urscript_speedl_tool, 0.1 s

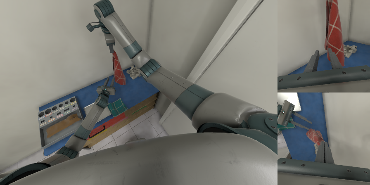R -187 427 607, -14 95 28, -25 -30 92, 2. L -237 658 543, 6 21 98, 100 -1 -6, 37. Base. Head -12 58. Camera 1608, 0 85 53, 100 0 0

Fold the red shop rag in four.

speedl(in_tool([0.000, 0.000, 0.000, 0.00, 0.00, 0.00]), a=5) # right
rq_move(255) # right
speedl(in_tool([0.000, 0.000, 0.000, 0.00, 0.00, 0.00]), a=5) # left
rq_move(182) # left
set_base([0.000, 0.000, 0.00])
set_head([0.00, 0.00])
